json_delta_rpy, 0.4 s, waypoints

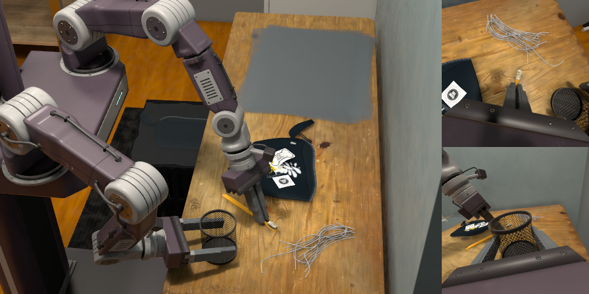R 441 -160 46, 88 41 -22, 42 -91 0, 79. L 515 -57 16, 31 -21 -93, -57 -82 0, 4. Camera 626 -1179 1210, -13 74 -65, 99 15 -3

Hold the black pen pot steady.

{"right": {"position": {"x": 0.3, "y": -0.2, "z": -0.4}, "rotation": {"roll": -0.1, "pitch": -0.1, "yaw": -0.1}, "grip": 0.68}, "left": {"position": {"x": 0.5, "y": -0.2, "z": 15.8}, "rotation": {"roll": 0.0, "pitch": 0.0, "yaw": -0.1}, "grip": 0.00}}
